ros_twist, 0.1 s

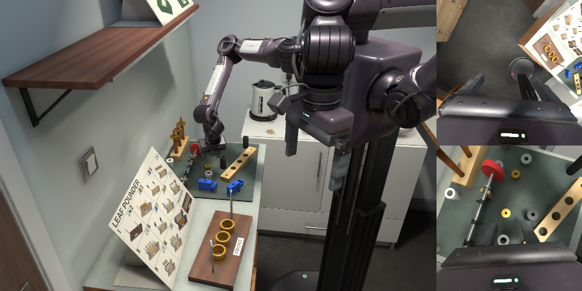R 286 -486 100, -10 -44 -89, -98 21 0, 51. L 432 298 575, 0 0 -100, 0 -100 0, 110. Base. Camera 796 682 930, -36 -77 -52, -89 45 -4

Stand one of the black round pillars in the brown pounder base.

right_twist: {linear: {x: -0.087, y: -0.015, z: 0.029}, angular: {x: 0.00, y: 0.01, z: 0.38}}
right_gripper: {position: 0.051}
left_twist: {linear: {x: 0.000, y: 0.000, z: 0.000}, angular: {x: 0.00, y: 0.00, z: 0.00}}
left_gripper: {position: 0.110}
cmd_vel: {linear: {x: 0.000, y: 0.000}, angular: {z: 0.00}}
